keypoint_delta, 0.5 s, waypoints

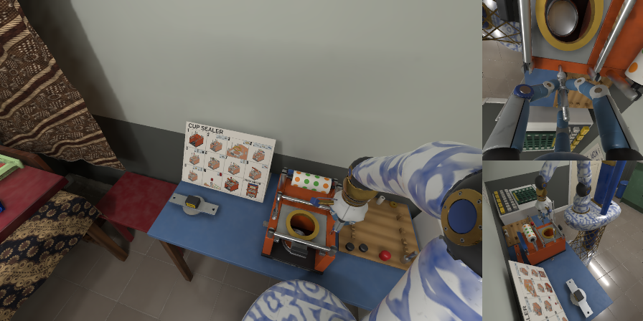R 303 599 313, 12 99 7, 60 -13 79, 12, tips 0 -14 146, 13 7 147, -12 7 146. Base. Camera 1605, 0 72 69, 100 0 0

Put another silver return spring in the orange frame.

R500535499507498511493501492t500512493i483490489m515492491 B500500500
